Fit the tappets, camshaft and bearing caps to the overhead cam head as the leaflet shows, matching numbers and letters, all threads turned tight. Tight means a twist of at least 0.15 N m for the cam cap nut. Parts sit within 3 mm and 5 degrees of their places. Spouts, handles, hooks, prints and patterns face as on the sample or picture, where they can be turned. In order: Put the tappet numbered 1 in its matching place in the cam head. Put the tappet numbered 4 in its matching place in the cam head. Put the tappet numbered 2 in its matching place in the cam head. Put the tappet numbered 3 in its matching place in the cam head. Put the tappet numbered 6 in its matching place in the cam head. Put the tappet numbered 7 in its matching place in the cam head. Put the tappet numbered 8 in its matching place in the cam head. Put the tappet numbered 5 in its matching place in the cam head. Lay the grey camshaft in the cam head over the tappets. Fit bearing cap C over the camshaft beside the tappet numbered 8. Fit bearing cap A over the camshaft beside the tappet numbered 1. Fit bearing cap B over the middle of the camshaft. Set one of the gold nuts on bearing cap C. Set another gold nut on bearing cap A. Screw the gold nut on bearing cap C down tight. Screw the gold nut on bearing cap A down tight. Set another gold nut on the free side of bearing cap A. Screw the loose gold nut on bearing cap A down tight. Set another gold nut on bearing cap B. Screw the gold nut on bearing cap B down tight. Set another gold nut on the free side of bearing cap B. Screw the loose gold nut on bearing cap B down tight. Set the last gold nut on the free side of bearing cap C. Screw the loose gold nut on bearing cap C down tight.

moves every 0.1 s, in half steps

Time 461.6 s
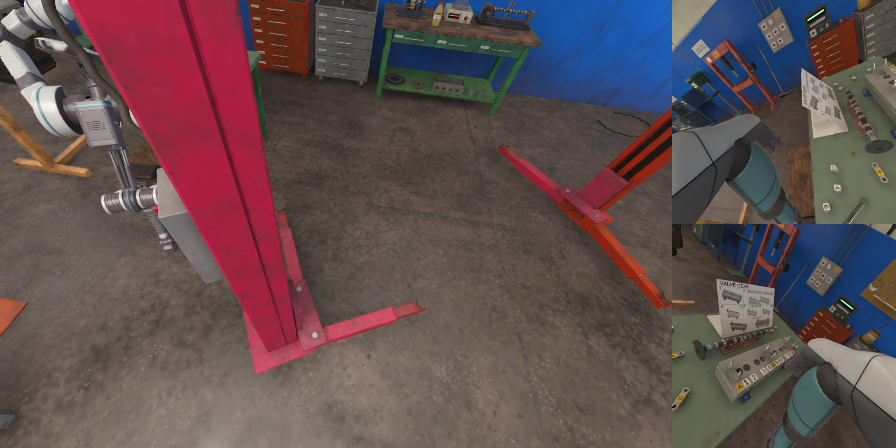C553 R319695748501600501473500596119t521486652i530630654m506630655e375701639 L177688727500600500528500404119t521514652i530370654m506370654e086669652

hold
hold
B499497502
B499494505
B498491508
B498489509
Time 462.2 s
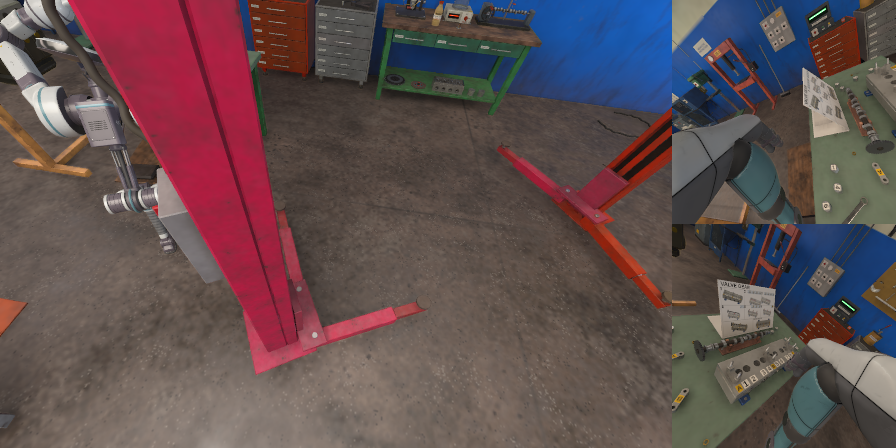C553 R319695750501600501471500596119t521486652i530630654m506630655e376701641 L177688726500600500529500404119t521514652i530370654m506370654e087669650

B497486511
B497484514
B496481517
B496478518
B495476520
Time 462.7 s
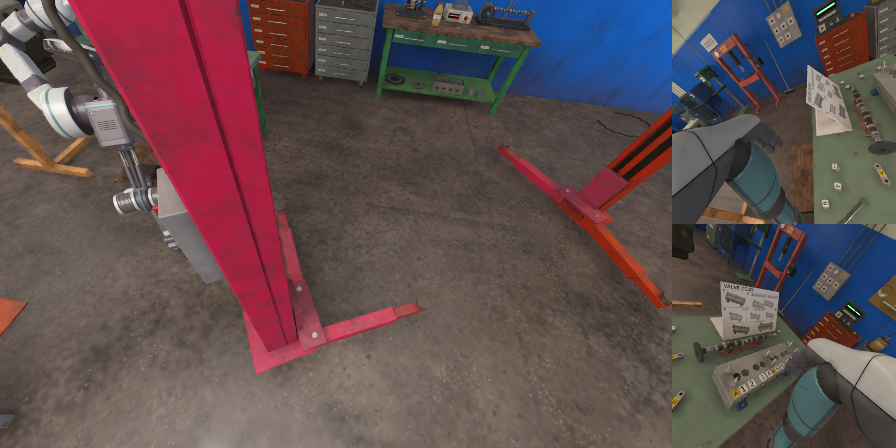C553 R318695756501600501466500594119t521486652i530630654m506630655e381701650 L177688724500600500535500406119t521514652i530370654m506370654e092669644

B495474522
B494472524
B494470525
B494468527
B494466528
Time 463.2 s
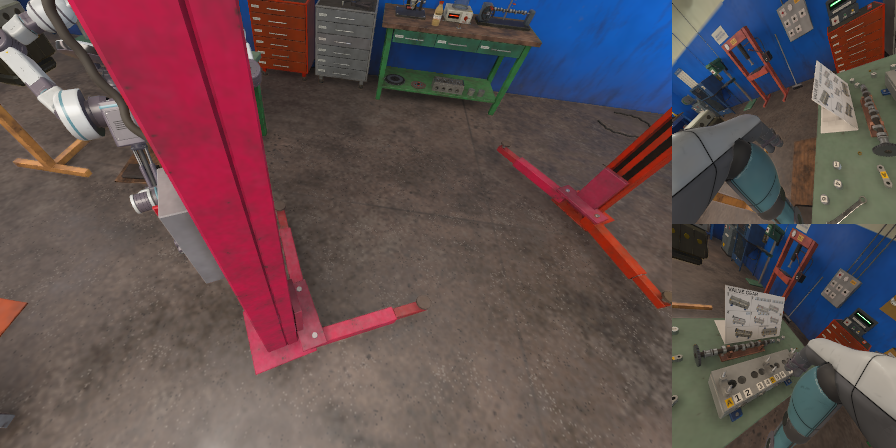C553 R316695766501600501457500590119t521486652i530630654m506630655e388701666 L178688721500600500543500410119t521514652i530370654m506370654e101669634

B493465529
B493464530
B493462532
B493461533
B493461533
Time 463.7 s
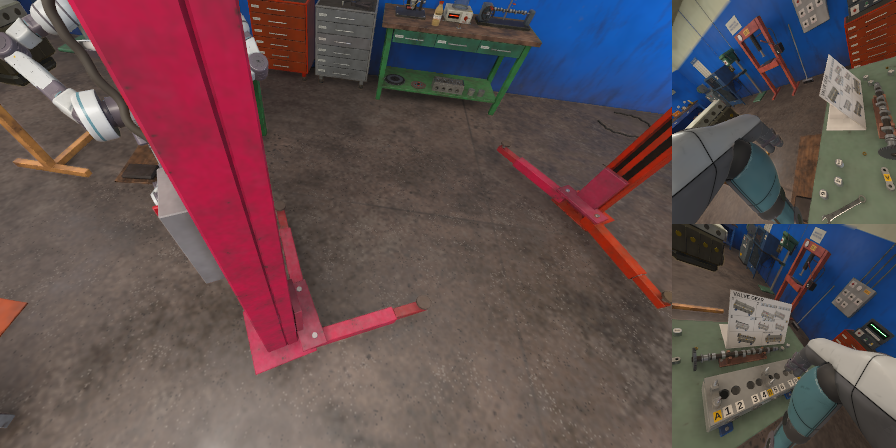C553 R312695779501600501447500585119t521486652i530630654m506630655e395701687 L180688718500600500554500416119t521514652i530370654m506370654e113669622

B493460533
B492459534
B492459535
B492460535
B493460534
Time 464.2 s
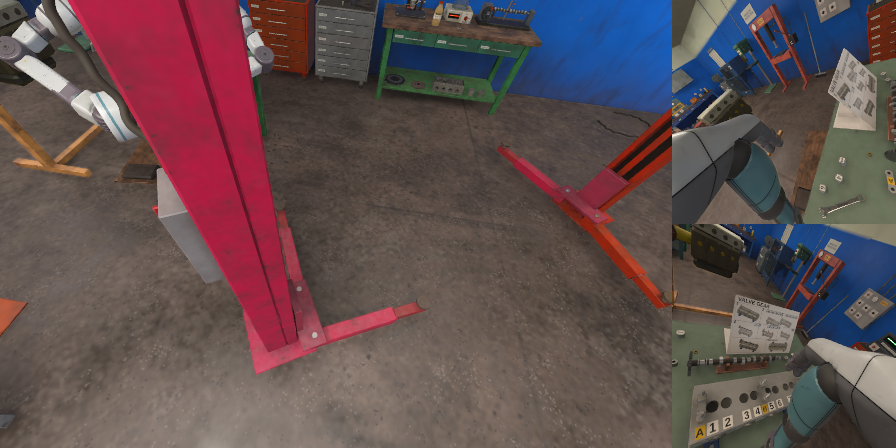C553 R305695791500600501436500577119t521486652i530630654m506630655e399701712 L183688715500600500564500423119t521514652i530370654m506370654e128669611

B493460533
B493460533
B493461533
B493462532
B493463531
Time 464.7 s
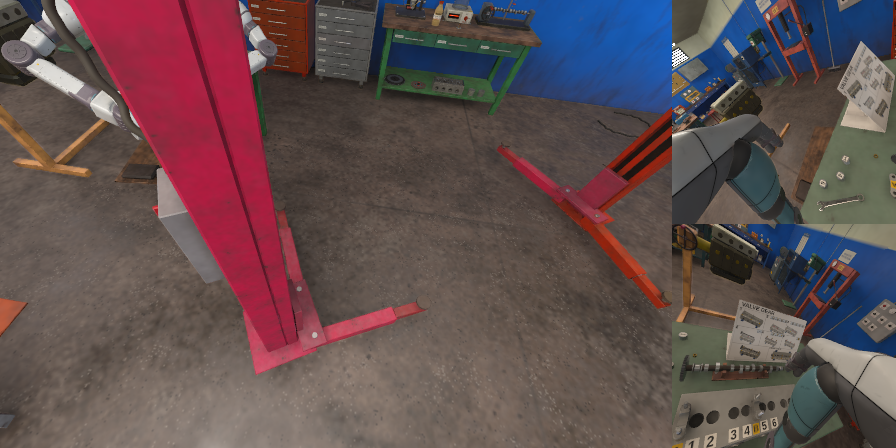C553 R298695803500600501428500569119t521486652i530630654m506630655e401701736 L186688712500600500573500431119t521514652i530370654m506370654e144669602

B493465530
B493466529
B493468527
B494469525
B495471524
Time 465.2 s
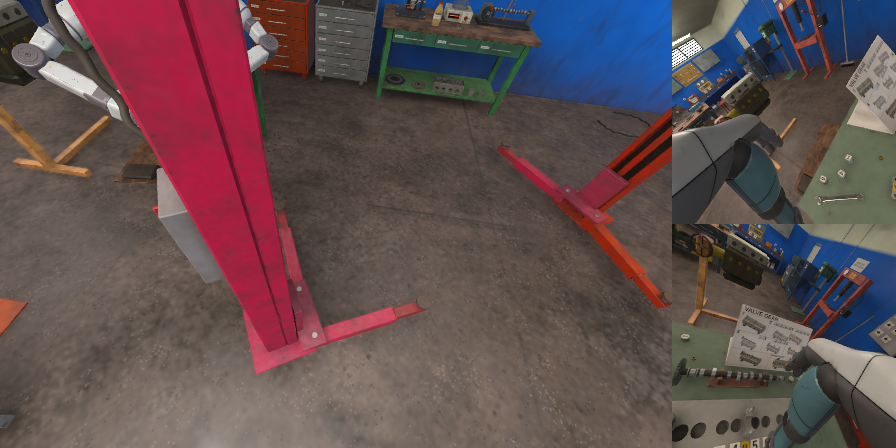C553 R291695812500600501421500561119t521486652i530630654m506630655e400701756 L189688710500600500579500439119t521514652i530370654m506370654e159669596

B495473522
B495476520
B496478519
B496481517
B496483514
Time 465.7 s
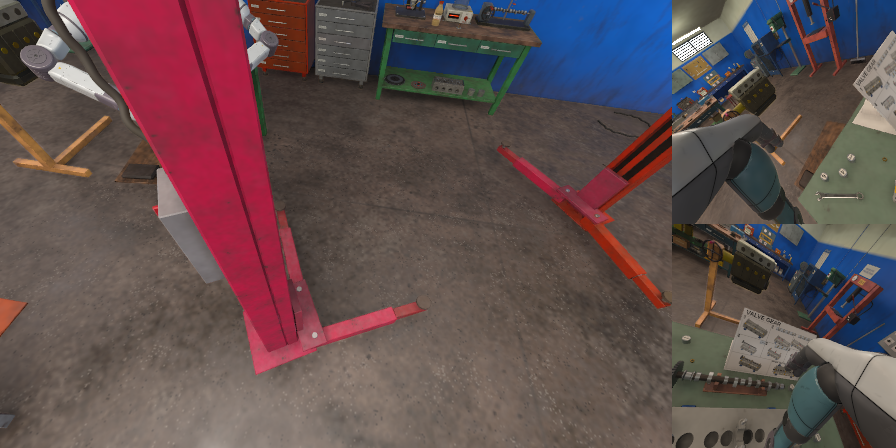C553 R285695818500600501417500555119t521486652i530630654m506630655e398701770 L190688709500600500584500445119t521514652i530370654m506370654e169669593

B497486512
B498488510
B498491508
B499494505
B499497503
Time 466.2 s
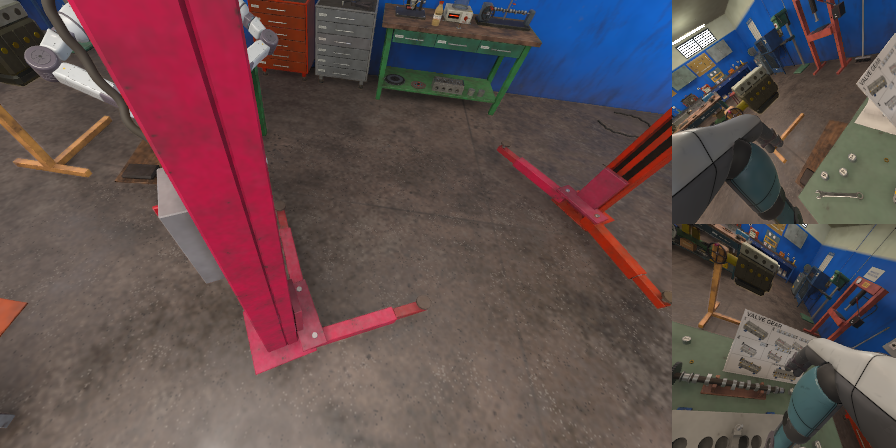C553 R282695820500600501415500553119t521486652i530630654m506630655e397701777 L191688708500600500585500448119t521514652i530370654m506370654e174669592

hold
hold
hold
hold
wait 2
B500497501
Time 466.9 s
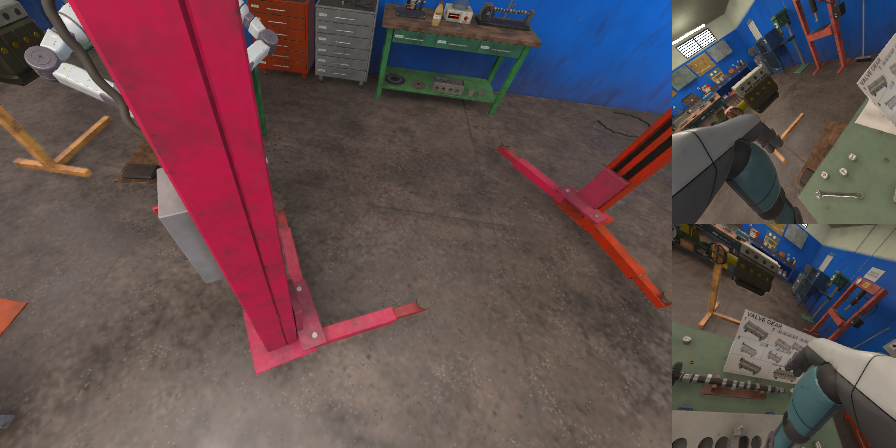C553 R282695820500600501415500553119t521486652i530630654m506630655e397701777 L191688708500600500585500448119t521514652i530370654m506370654e175669591

B500494502
B500492502
B500492502
B500494501
hold
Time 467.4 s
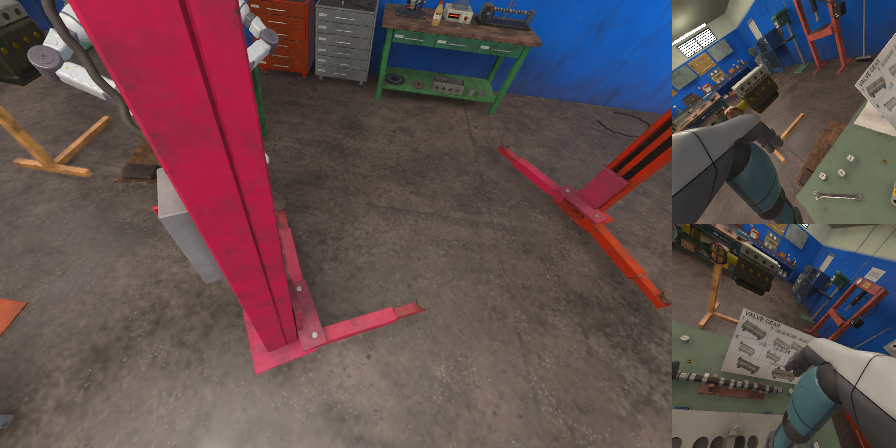C553 R283695823500600501415500552119t521486652i530630654m506630655e397701780 L193688710500600500586500448119t521514652i530370654m506370654e177669593

hold
hold
hold
hold
hold
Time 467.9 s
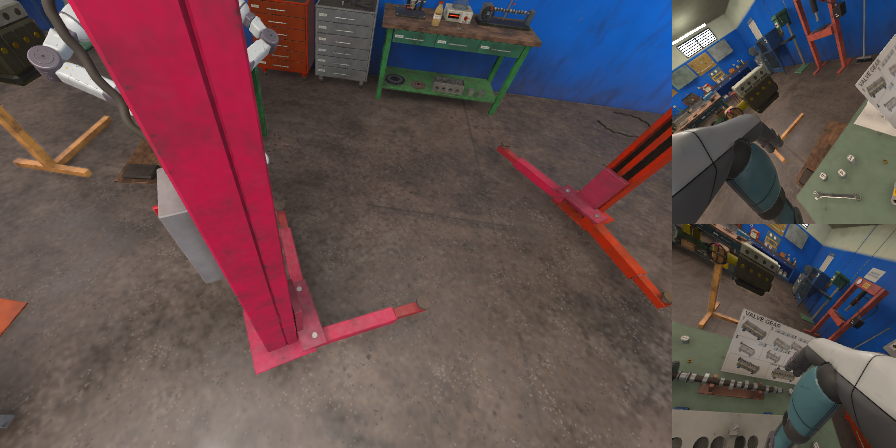C553 R283695822500600501415500552119t521486652i530630654m506630655e397701780 L192688710500600500586500448119t521514652i530370654m506370654e177669593

hold
hold
hold
hold
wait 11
B500501501
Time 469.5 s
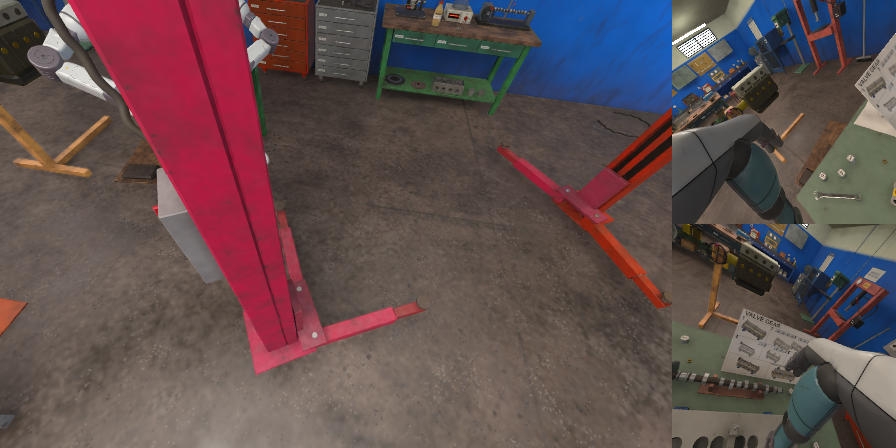C553 R283695822500600501415500552119t521486652i530630654m506630655e397701780 L192688710500600500586500448119t521514652i530370654m506370654e177669593

B502503505
B504506510
B506510516
B507515522
B509518528
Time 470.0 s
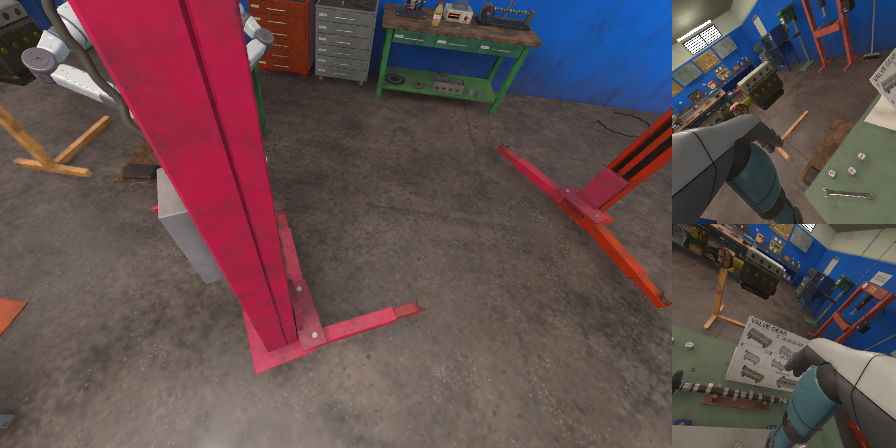C553 R270695818500600501412499548119t521486652i530630654m506630655e386701781 L185688702500600500588500452119t521514652i530370654m506370654e174669584

B511521533
B512524537
B513528542
B515530546
B516533550
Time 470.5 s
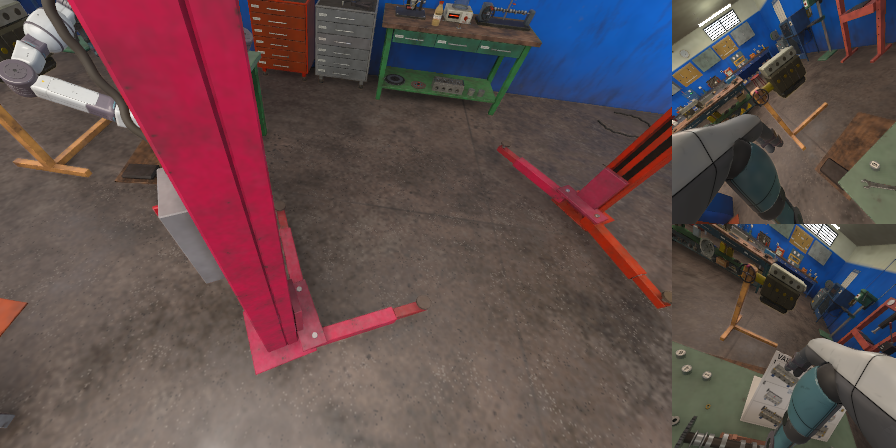C553 R229695798500600501406500535119t521486652i530630654m506630655e349701778 L162688670500600500594500465119t521514652i530370654m506370654e168669553

B517535553
B518537556
B518538558
B518539560
B519540562
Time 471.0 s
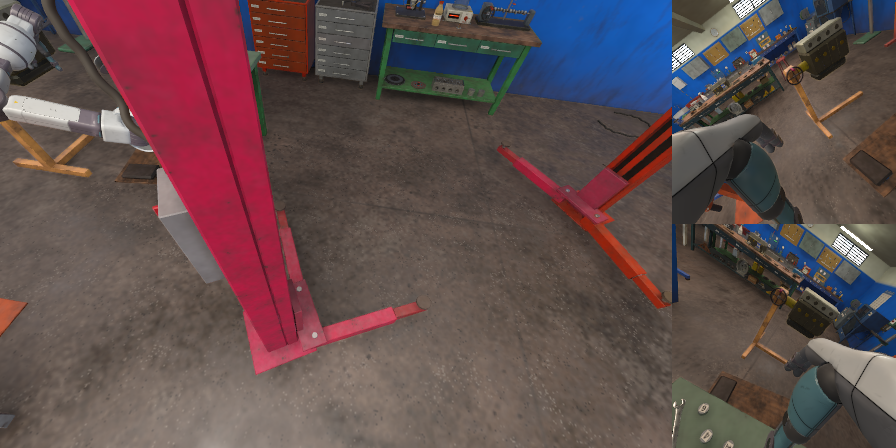C553 R176695759500600501401500515119t521486652i530630654m506630655e298701764 L136688620500600500599500486119t521514652i530370654m506370654e168669506

B519540562
B519540562
B519540561
B519540560
B519539559
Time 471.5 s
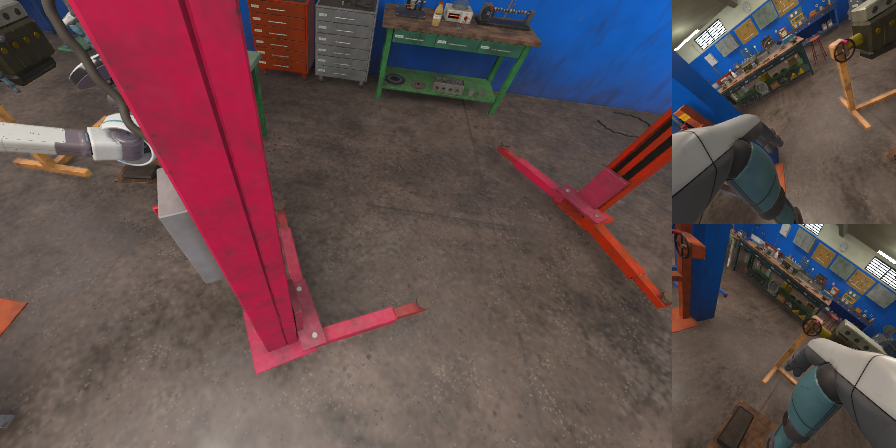C553 R128695704500600501400500492119t521486652i530630654m506630655e246701738 L122688560500600500600500509119t521514652i530370654m506370654e178669457

B518537557
B517535554
B516533550
B515530547
B514528543
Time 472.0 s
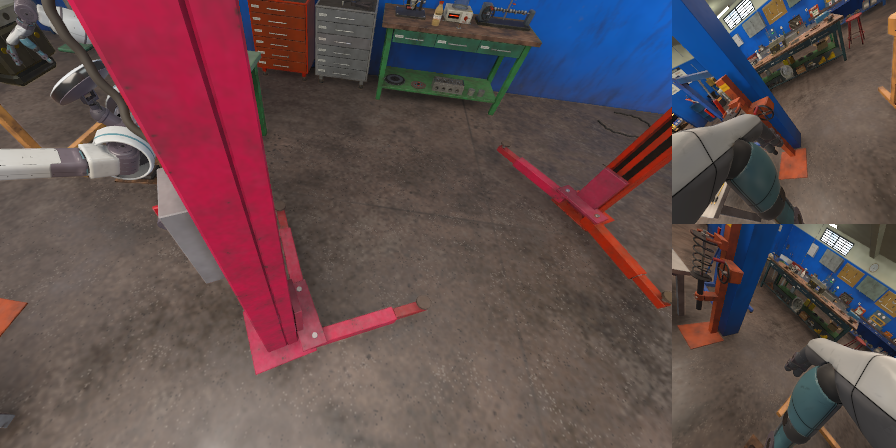C553 R099695650500600501404500472119t521486652i530630654m506630655e207701706 L121688507500600500596500528119t521514652i530370654m506370654e196669417

B512525539
B511522534
B510518529
B508515523
B506511517
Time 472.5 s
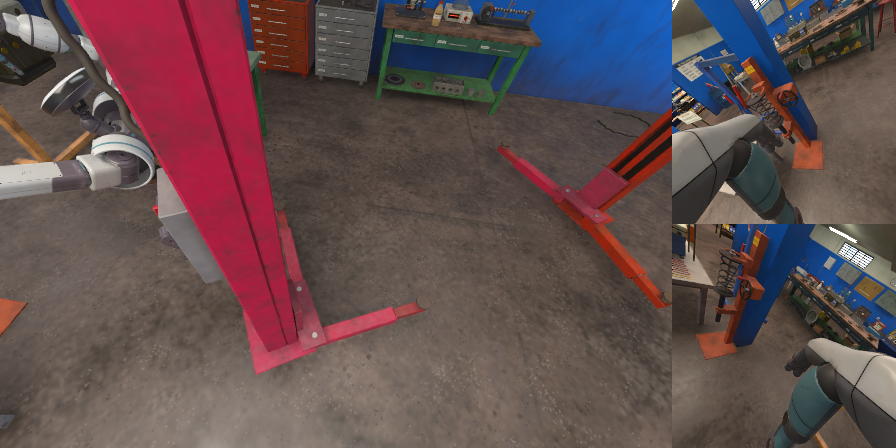C553 R086695614499600501408500461119t521486652i530630654m506630655e187701684 L125688475500600501592500540119t521514652i530370654m506370654e211669395

B504508512
hold
B502502505
B507503510
B515507521
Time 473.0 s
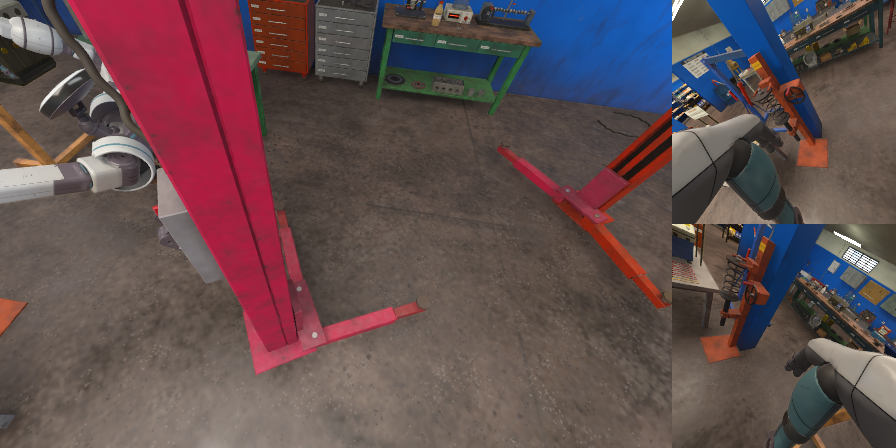C553 R083695606499600500409499458119t521486652i530630654m506630655e181701677 L127687468500600500590500543119t521514652i530370654m506370654e215669390

B524512532
B531517542
B537521551
B542524559
B547526566
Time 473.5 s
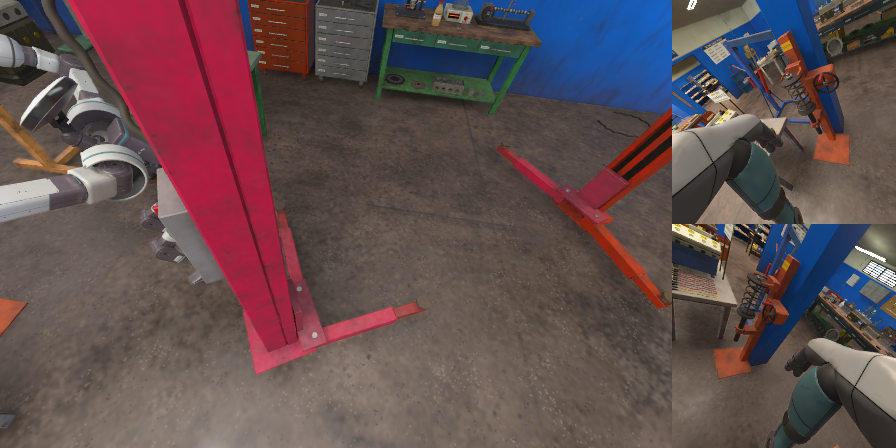C553 R063695555499600500418499443119t521486652i530630654m506630655e148701643 L129688427500600500582500557119t521514652i530370654m506370654e229669365

B550529571
B553531576
B556533579
B557533581
B557533581
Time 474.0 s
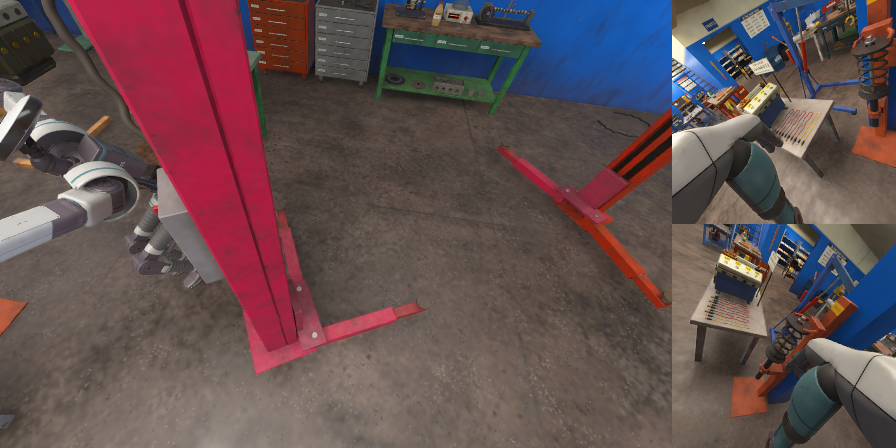C553 R048695464499600500437500423119t521486652i530630654m506630655e106701572 L148688359500600500563500578119t521514652i530370654m506370654e261669328

B555533579
B554531576
B551529572
B547527568
B542525561
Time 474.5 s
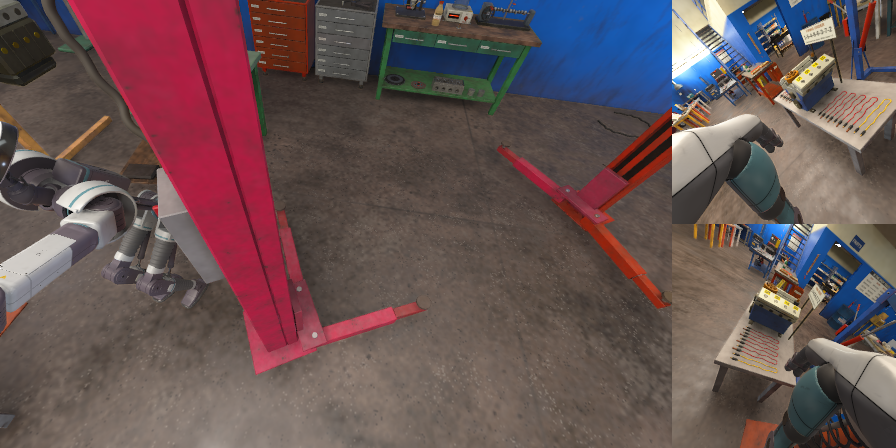C553 R060696374499600501461500408119t521486652i530630654m506630655e086701494 L185688301500600500539500592119t521514652i530370654m506370654e303669303

B537521552
B531517543
B525512534
B517508524
B509505513
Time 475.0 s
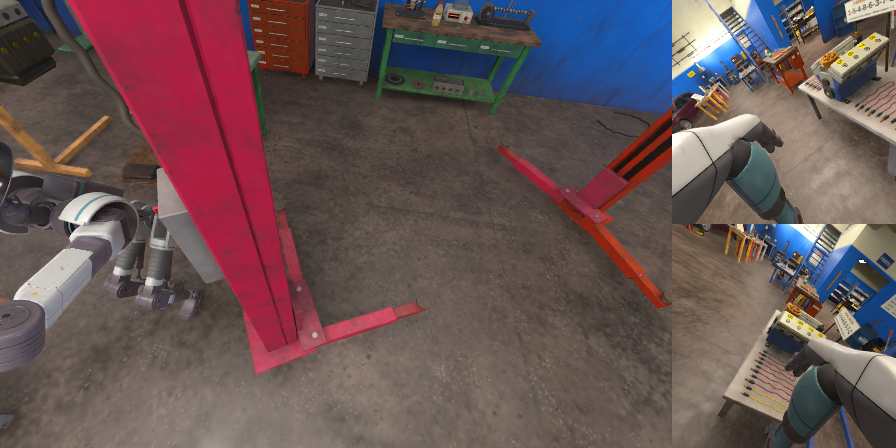C553 R078695328499600501475500403119t521486652i530630654m506630655e084701451 L212688274500600501525500597119t521514652i530370654m506370654e327669294

B505502505
B507499504
B514497509
B523496514
B533495519
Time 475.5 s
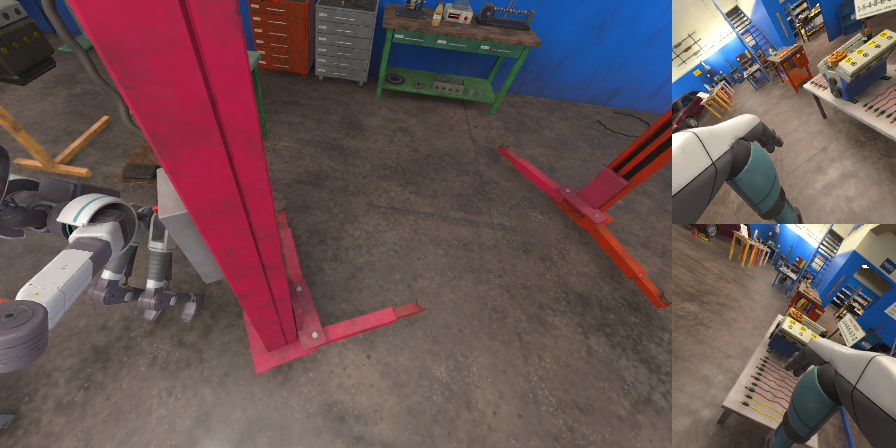C553 R079695319499600499478499402119t521486652i530630654m506630655e082701440 L214687269500600499522501598119t521514652i530370654m506370654e330669290

B541495524
B547494528
B552493531
B558493534
B562493537
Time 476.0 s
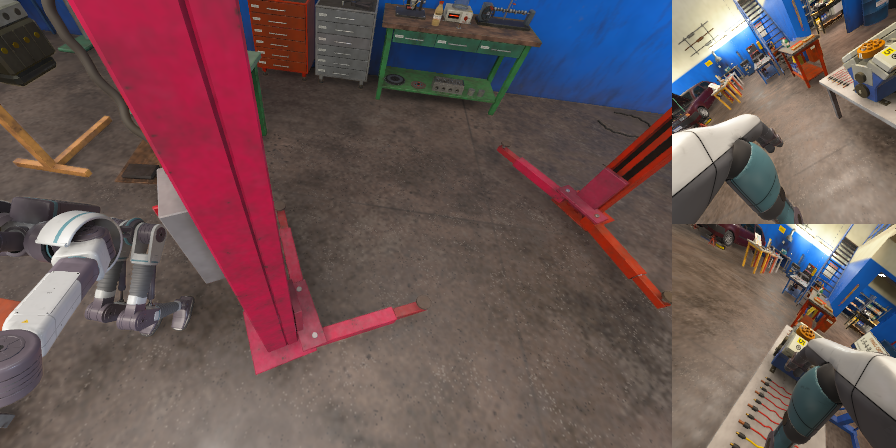C553 R084695275499600499488499401119t521486652i530630654m506630655e074701396 L224687240500600500511500599119t521514652i530370654m506370654e336669274

B566492540
B569492542
B571492542
B571492542
B570491542
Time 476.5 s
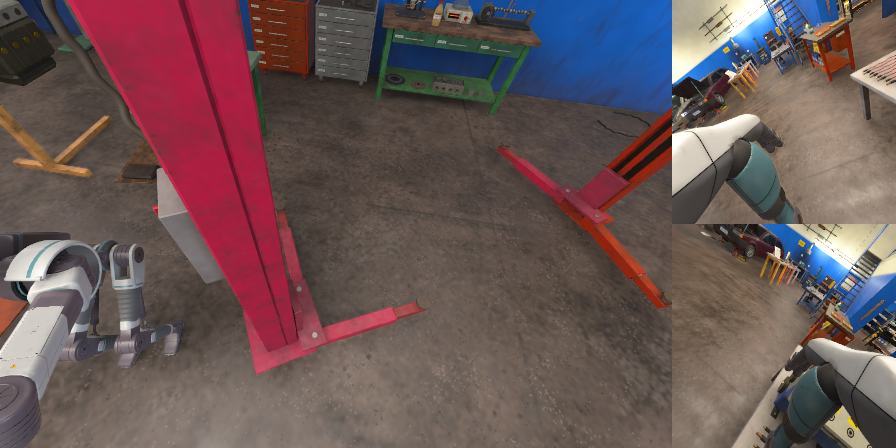C553 R099695214499600500504500400119t521486652i530630654m506630655e070701333 L243688201500600500496500600119t521514652i530370654m506370654e348669253

B569491542
B566492540
B563493538
B559493535
B554493532
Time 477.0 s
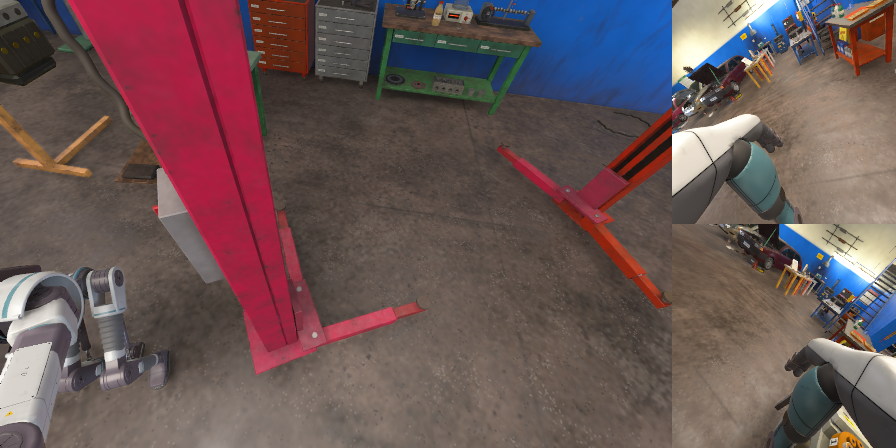C553 R122695160499600500518500402119t521486652i530630654m506630655e076701273 L266688168500600500481500598119t521514652i530370654m506370654e363669235

B547494528
B540494524
B533495520
B525496515
B517498510
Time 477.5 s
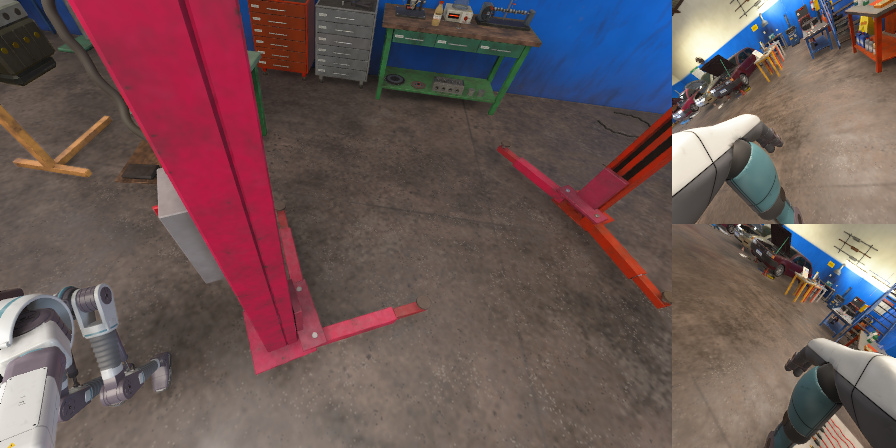C553 R139696129499600500527500404119t521486652i530630654m506630655e083701239 L281688150500600500473500596119t521514652i530370654m506370654e372669225

B509499505
hold
hold
hold
hold
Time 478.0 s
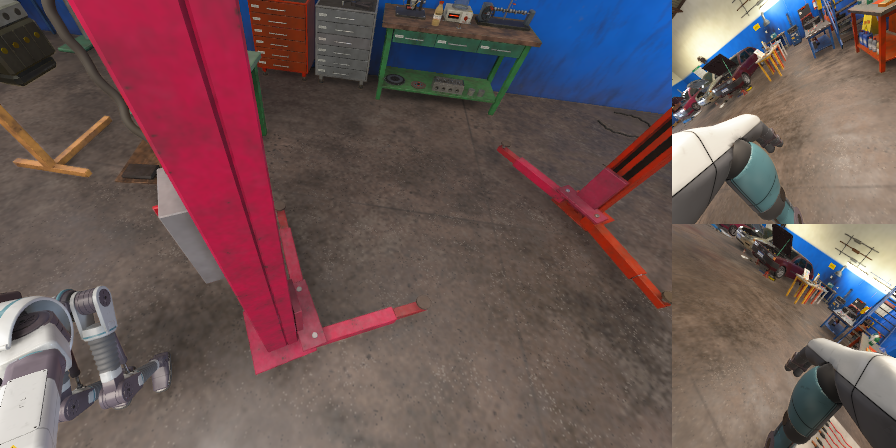C553 R140695127499600499528499404119t521486652i530630654m506630655e084701236 L283687149500600500472500596119t521514652i530370654m506370654e373669224

hold
hold
hold
hold
hold
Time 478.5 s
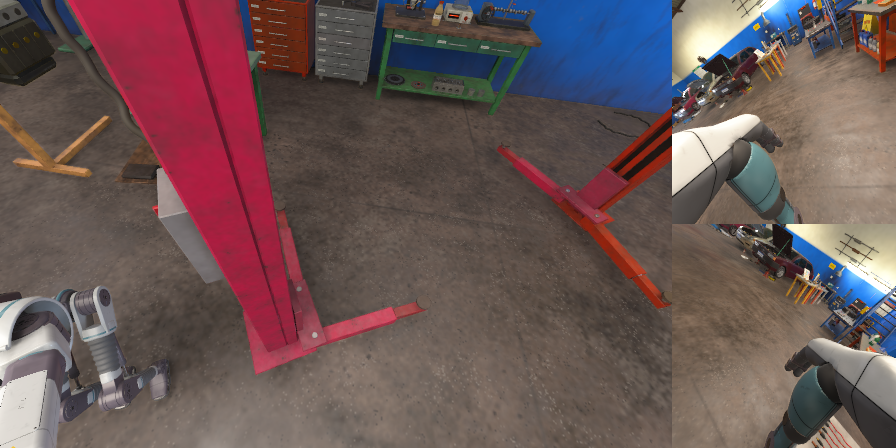C553 R140695127499600499528500404119t521486652i530630654m506630655e084701236 L283688149500600500472500596119t521514652i530370654m506370654e373669224

B504500503
B509500507
B516500511
B523500515
B529500520
